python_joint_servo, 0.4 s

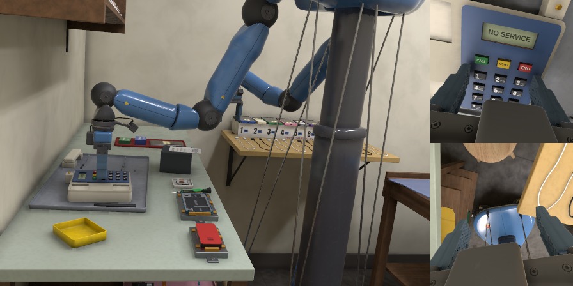R joints -17 28 86 0 -114 17, 567 -66 136, 0 0 -100, 0 -100 0, 94. L joints 77 19 87 0 -106 -9, 187 671 62, 0 0 -100, 93 -37 0, 85. Torso joints 751. Base. Camera -1040 1138 441, 80 -57 -21, -56 -82 8
right.servo_j([-0.299, 0.495, 1.496, 0.000, -1.991, 0.299])
right.gripper.move(0.094)
left.servo_j([1.340, 0.329, 1.518, -0.002, -1.848, -0.152])
left.gripper.move(0.085)
torso.move(0.751)
base.move(0.000, 0.000, 0.000)

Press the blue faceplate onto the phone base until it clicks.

right.servo_j([-0.301, 0.497, 1.491, -0.001, -1.990, 0.301])
left.servo_j([1.340, 0.325, 1.473, -0.002, -1.800, -0.153])
